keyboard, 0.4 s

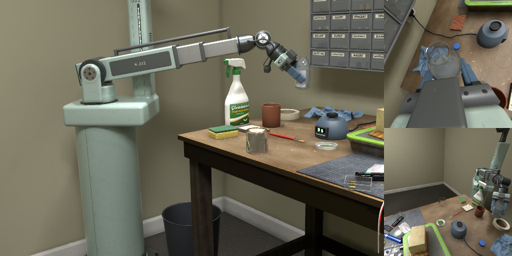R 431 239 1821, 69 67 -27, -47 12 -88, 57. Camera 421, -1 23 97, 100 4 0

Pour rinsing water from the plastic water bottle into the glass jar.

> a31 r43 s65 i9 e4 l1 x4
